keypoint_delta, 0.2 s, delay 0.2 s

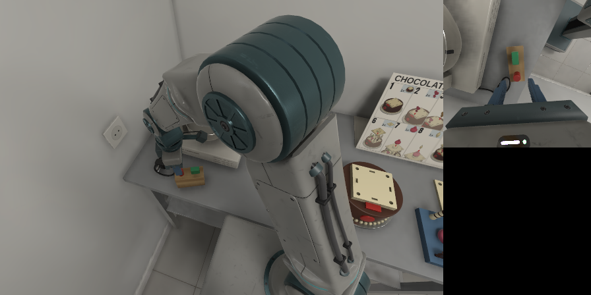R -139 585 333, -1 100 1, 14 1 -99, 46. Base. Camera 720, 0 83 56, 100 0 0

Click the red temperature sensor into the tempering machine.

R500516501500500500500500499 B500500500
